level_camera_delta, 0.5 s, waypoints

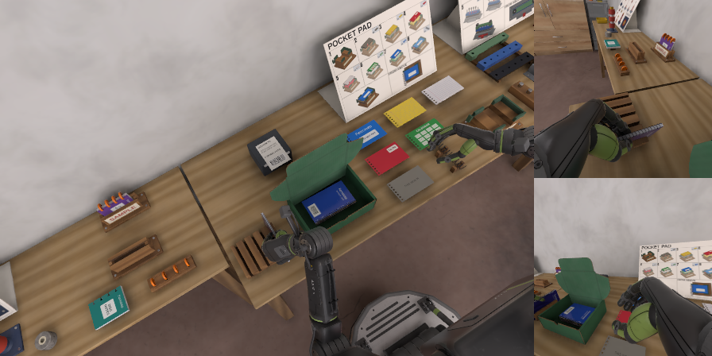R 348 868 495, -73 65 -21, -48 -26 84, 25, tips 15 27 125, 21 67 125, 4 67 125, -12 68 122, -28 69 109. L -125 986 318, -15 79 59, 85 -20 48, 5, tips 15 -33 125, 21 -52 126, 4 -54 126, -13 -56 121, -28 -54 109. Base. Camera 1070, -13 88 46, 99 15 0

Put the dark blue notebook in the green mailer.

R500500500t500500500i500500500m500500501r500500500l500500500 L500491500500499506495t502482494i499505496m500503498r500503499l501503499 B500500500
